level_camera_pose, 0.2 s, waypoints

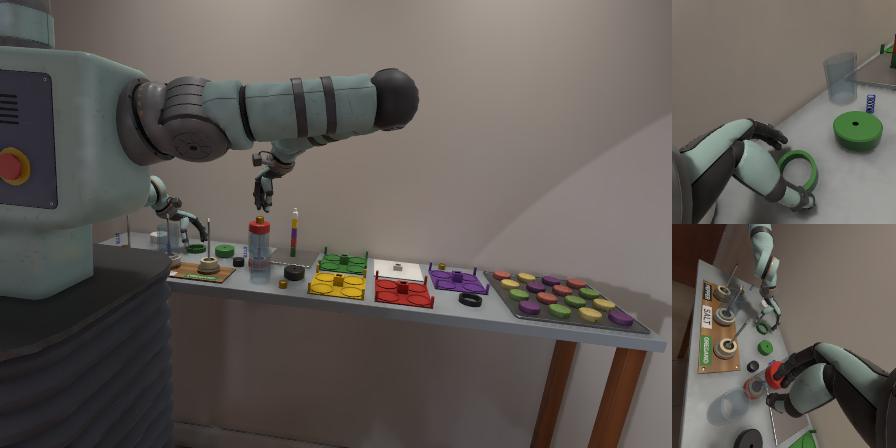R -162 198 913, 0 100 0, -55 0 83, 16, tips 13 25 104, 20 54 105, 5 54 105. L -402 364 1104, 35 93 -10, -28 0 -96, 68, tips 13 1 105, 20 -79 105, 6 -80 105. Base. Camera 1244, 2 24 97, 100 -8 0
R459549478500600500445500583016t500500500i500500500m500500500 L399591526535593490472500404068t500500500i500500500m500500500 B500500500

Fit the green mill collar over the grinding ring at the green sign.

Rt500501500i500499500m500501500 L399595526536593489472500404068
